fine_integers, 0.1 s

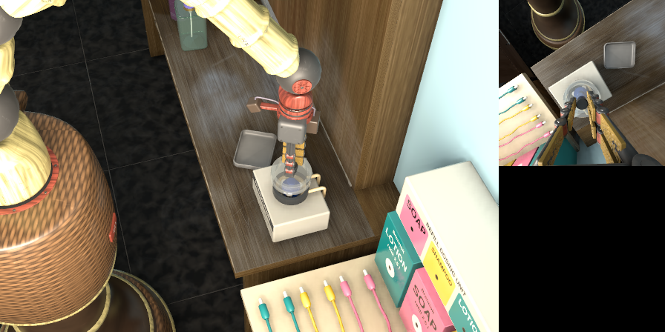R 581 103 169, 0 1 -100, 19 98 1, 23. Base. Camera 529 -766 1319, -3 60 -80, 100 3 -1
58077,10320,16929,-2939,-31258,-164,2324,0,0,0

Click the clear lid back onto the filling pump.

58133,10135,15626,-2918,-31300,-67,0,-5,-5,-1
